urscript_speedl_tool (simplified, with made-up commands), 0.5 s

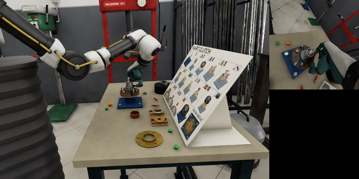R -12 254 785, -1 100 0, -56 0 83, 22, tips 17 21 107, 17 71 108, 6 45 64, -10 41 58, -22 41 52. Base. Camera 1185, -2 32 95, 100 5 0

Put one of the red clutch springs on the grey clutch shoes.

speedl(in_tool([-0.002, 0.001, 0.018, 0.00, 0.00, -0.01]), a=5)
rq_move(237)
set_thumb([0.000, 0.000, 0.000])
set_index([0.000, 0.000, 0.000])
set_middle([0.000, 0.000, 0.000])
set_ring([0.000, 0.000, 0.000])
set_little([0.000, 0.000, 0.000])
set_base([0.000, 0.000, 0.000])
